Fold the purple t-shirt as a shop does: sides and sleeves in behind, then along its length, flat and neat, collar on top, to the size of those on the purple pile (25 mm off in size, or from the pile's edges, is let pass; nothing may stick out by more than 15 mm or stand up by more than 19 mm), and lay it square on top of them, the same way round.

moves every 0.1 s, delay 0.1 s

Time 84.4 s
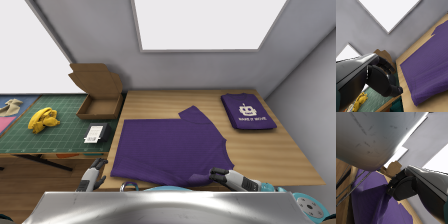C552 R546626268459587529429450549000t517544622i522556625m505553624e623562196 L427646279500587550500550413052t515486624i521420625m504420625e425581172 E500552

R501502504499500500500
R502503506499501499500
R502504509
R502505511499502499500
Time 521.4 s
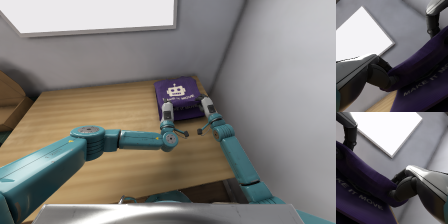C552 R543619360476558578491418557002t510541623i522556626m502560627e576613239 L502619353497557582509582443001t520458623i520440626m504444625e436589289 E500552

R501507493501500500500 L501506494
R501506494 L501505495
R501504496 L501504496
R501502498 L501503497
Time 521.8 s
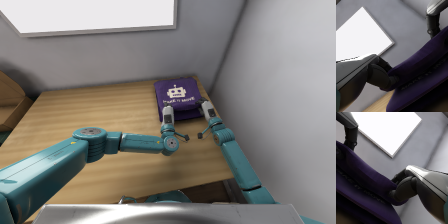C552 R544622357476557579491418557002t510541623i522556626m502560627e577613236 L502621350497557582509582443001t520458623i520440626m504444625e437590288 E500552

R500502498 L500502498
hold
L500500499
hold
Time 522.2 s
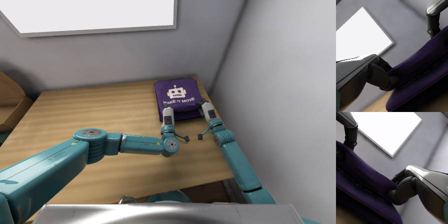C552 R544622356476557579491418557002t510541623i522556626m502560627e577613236 L502622349497557582509582443001t520458623i520440626m504444625e438591287 E500552

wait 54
R501501498 L500501499
R501502497 L501502497
R501502496 L501502495
R501503495501500500500 L501503494501500500500
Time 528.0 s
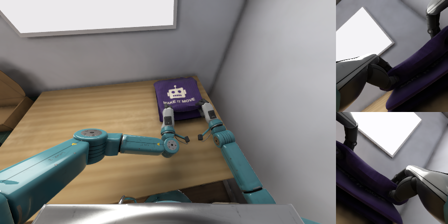C552 R544623355476557579491418557002t510540623i522556626m502560627e577613235 L502623349497557582509582443001t520458623i520440626m504444625e438591287 E500552

R501503494 L501504494
R501504494 L502504494
R502504494 L502504494501500501500
R502505494501500500500 L501504494
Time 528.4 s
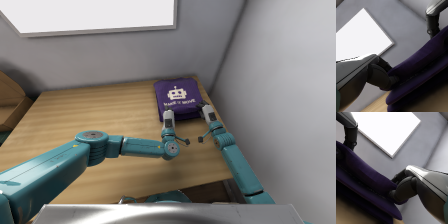C552 R545624353476556579491418556002t510541623i522556626m502560627e577613233 L503624346497557582509582444001t520458623i520440626m504444625e438592286 E500552

R501504494 L501504494501500500500
R501505494501500500500 L501504495
R501504494 L501505495501500500500
R502505495 L502505495
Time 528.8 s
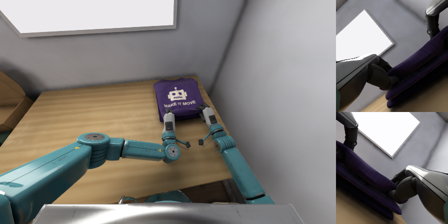C552 R545626351476555580491417555003t510540623i522556626m502560627e578613231 L504626344497555583509583445001t520458623i520441626m504443625e439594285 E500552

R501504496501500500500 L502504495
R501504497 L501503496500500500500
hold
L500502499
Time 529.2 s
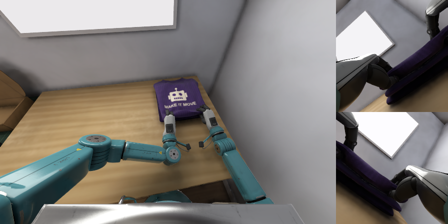C552 R546627349476554581491416553003t510541623i522557626m502560627e578613229 L504627342497554584509584446001t520458623i520441626m504443625e440595284 E500552

L500502500500500500500
R500502499
hold
hold
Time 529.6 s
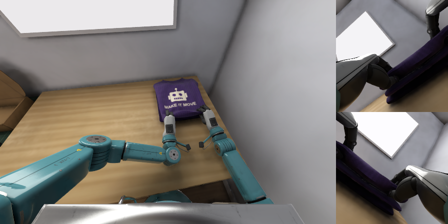C552 R546627349476554581491416553003t510540623i522557626m502560627e578613229 L504627342497554584509584446001t520458623i520441626m504443625e440595283 E500552

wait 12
R500501500t510536480 L500500500t501466481
R500500501t508528487i498478490m502486493 L500498501t499475487i499522490m500510495
R500498502t506508497i499493497m502495497 L500498502t497494497i500508496m500502498
R500497502t505497501i500500499m502498498 L500498502t496506501i501501499m500498500
R500497502t506490501i502506499m501504498 L500497502t496513502i501495500m500493501
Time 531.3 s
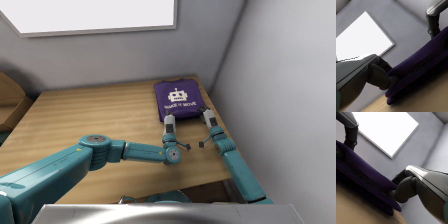C552 R546627349476554581491416554004t510540623i520557626m503560627e578613229 L504627343497554584509584446002t519459623i520440626m504442625e440595284 E500552

R500497502t505495501i500502499m500500499 L500496503t495510502i501498500m500496501
R499497503t504490500i500507499m500505499 L499497503t496514501i500492500m500492500
R499497503t503492501i500504500m500503500 L499498502t497510501i500498500m500498500
R499497502t502487500i500508500m500508500 L499498502t497514500i500494500m500494500
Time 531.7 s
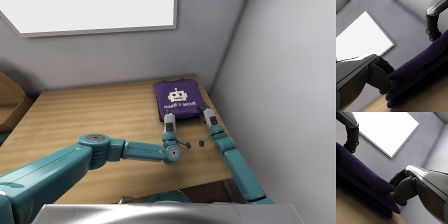C552 R546626350476554581491416554014t516532624i521562625m504562625e578613230 L504625344497554584509584446017t515468624i521437625m504436626e439594284 E500552

R500498501t501491500i500503500m500504500 L499498502t498511500i500499500m500499500e500496504
R500498501t500486499i500507500m500507500 L499498501t498516500i500494500m500494500
R500498500t499489500i500503500m500503500 L500499500t499512500i500498500m500498500
R500498499t498485500i500508501m500508501 L500499498t499516500i500493500m500493500
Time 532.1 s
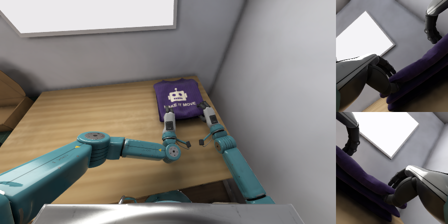C552 R545624351476554581491416554030t518523624i521569625m504569625e578613231 L504624344497554584509584446030t514477624i521432625m504432626e439593286 E500552

R500499497i500504500m500504500 L500499497t499513500i500497500m500497500
R501499495t498485500i500507500m500507500 L501499495t500517500i500492500m500492500
R502500494t498488500i500503500m500503500 L501500494t500513500i500497500m500497500e499505495
R502500492t498487500i500504500m500504500 L501501492t500515500i500495500m500495500e498508492
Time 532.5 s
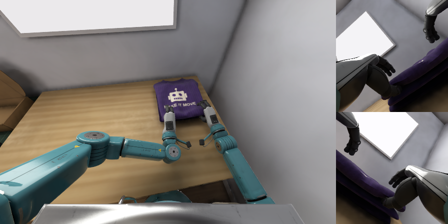C552 R545623350476554581491416554045t516515623i521576625m504576625e578613230 L504622343497554584509584446044t514484624i521425626m504425626e439593286 E500552

R502501490 L501501490e498508491
R502500490t499494500 L502502488t500513500e499508491
R502499490t500506501 L502501489t500509500e500508491
R502500489t501510501 L502500489t501496501e500508491
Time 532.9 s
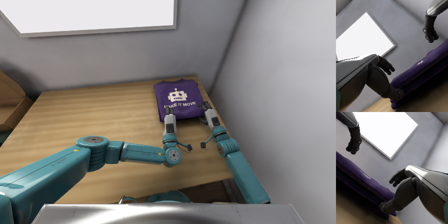C552 R546623346476554581491416554061t514503623i521580625m504579625e579613226 L504622339497555584509584446060t514496624i521421626m504421626e438596282 E500552

R502498488 L502499488t501489501e500507492
R502498489 L502498489e500507492
R502497491t500502500 L502496491t500493500e499506492
R501496492 L502496492e499505493
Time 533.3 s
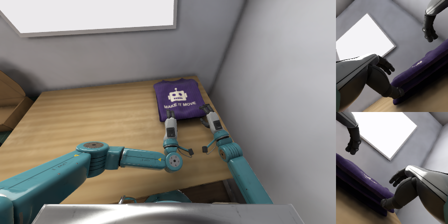C552 R547622341476554581491416554052t515513624i521580625m504580625e580612221 L505622335497554584509584446054t515490625i521421626m504420626e438599279 E500552

R501494494t500501500 L501495494e499505493
R501494496 L500494496e498505494
R501494497 L500494497e498504495
hold
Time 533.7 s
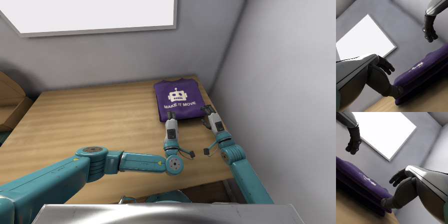C552 R548620339476554581491416554051t515513624i521580625m504580625e580612218 L506620332497554584509584446051t515487625i521421626m504420626e437601276 E500552

hold
hold
R500498500499500500500 L500498500499500500500
R501495501498500500500 L499494500498500500500
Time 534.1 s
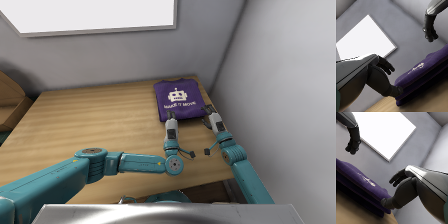C552 R548619338476554580491416554051t515514624i521580625m504580625e580611217 L506619331497555584509584446051t515487625i521421626m504420626e437601275 E500552

R503490501496500499500 L497490500497500500500
R505486502495500499500m500501500 L495486501495499500500i500499500m500499500
R507481504493501498500 L493481501492499499500
R509479506491501498500 L490479502490499499500
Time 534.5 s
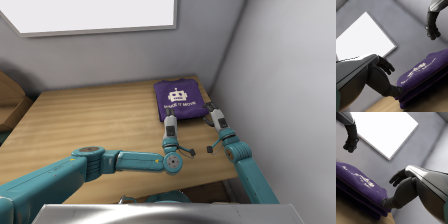C552 R549614339477560577490420559051t515514624i521580625m504580625e582611218 L504614331497560580509580441052t515487625i521420626m504420626e435601276 E500552

R512479508489501497500 L486479504489499499500
R515480512489501497500 L484481507489499499500
R516482517489501497500 L481482512489499499500e485489510
R517483523489501497500 L478484516489499499500e484487511
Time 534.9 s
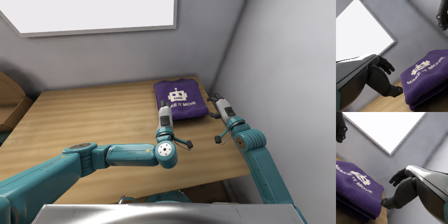C552 R555606342481572567488430571051t515514624i521580625m504580625e586611226 L498606333497572570511569429052t515487625i521420626m504419626e430598279 E500552

R518485528489501496500 L476485521489499500500e483486510
R518487531489501497500 L475487524489499500500e483486509
R516490533490502497500 L475489526489499500500e483485509
R515492534490501497500 L475492527489499499500e485486509
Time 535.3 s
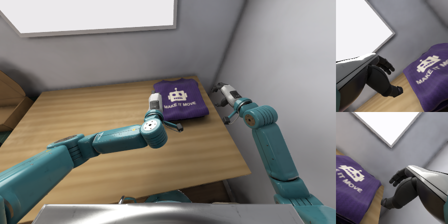C552 R562601354485582555487443581051t515514624i521580625m504580625e593607243 L488601342496582557513557419052t515486625i521420626m504419626e423593283 E500552

R513494533490501497500 L477494527490499499500e487487508
R512496532490501497500 L479497527490499500500e490487507
R509498531490501497500 L480498527490499500500e492487507
R508498531491501497500 L481499527490499499500e494487508
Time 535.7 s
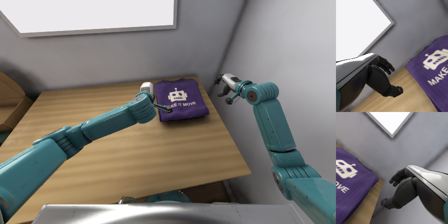C552 R568599367489590542486457589051t515514624i521580625m504580625e596599261 L479599353496590543514543411052t515486625i521420626m504419626e417587286 E500552

R506499532491500497500 L482499528490499499500
R506499533491500497500 L483499529490500499500
R505499531492500497500 L484499527492500499500
R503499528493501497500 L487499525493500499500
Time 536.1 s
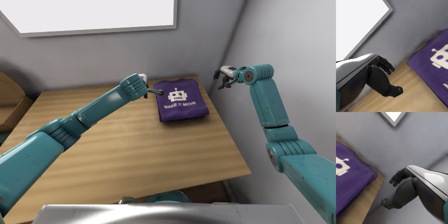C552 R571599380493595529485470594051t515514624i521580625m504580625e593590277 L471599364497596529515529406052t515486625i521420626m504419626e416581290 E500552

R502500523494501498500 L490499521494500500500
R501500518496500499500 L492500516495500500500
R501500512498500499500 L495500511
R500499507499500499500 L497499507499499500500
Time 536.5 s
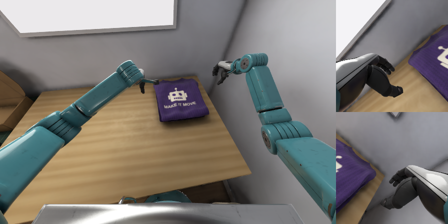C552 R572599389496598521484478596051t515514624i521580625m504580625e589581288 L467599372497598521515521404052t515486625i521420626m504419626e417577293 E500552

L498500503
R500500501
hold
hold
L503501501t500501500i500499500m500499500
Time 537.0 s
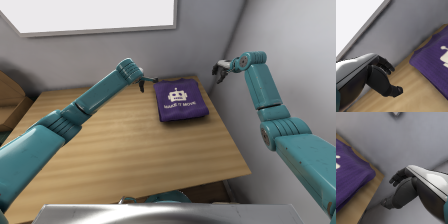C552 R572599390497598521484479596051t515514624i521580625m504580625e587579290 L467599373497598521516521404052t515486625i521420626m504419626e418576294 E500552

L505501502499500500500t500503500i500497500m500498500
L509502503498501500500t500505500i500495500m500495500
L512504505497500500500t500503500i500498500m500498500
L517506507496500499500t500507500i500494500m500494500
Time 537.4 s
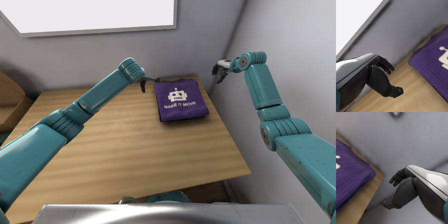C552 R572599390497598521484479596051t515514624i521580625m504580625e587579290 L469599374497598519516519403057t515489625i521417626m504417626e420576295 E500552

L520508508496500499500t500503500i500498500m500498500
L520510508496500499500t500507500i500493500m500493500
L518512508496500499500t500503500i500497500m500497500
L517513508496500499500t500507500i500492500m500492500e519494506
